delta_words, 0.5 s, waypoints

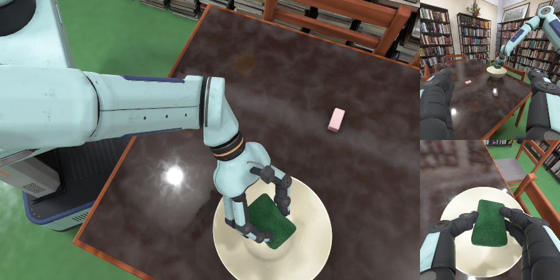R 80 705 125, 42 72 -55, -73 -9 -68, 42, tips 0 -34 177, 15 28 178, -15 34 179. L -139 498 769, 45 7 -89, -88 -11 -46, 152, tips 0 92 177, 15 -91 178, -15 -91 178. Camera 1586, -5 92 39, 100 6 0

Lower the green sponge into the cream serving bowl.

R right 8 down 81 near 9 tipaway 3 cw 1 tipleft 3 close 15t500504499i500500500m500495499 L right 1
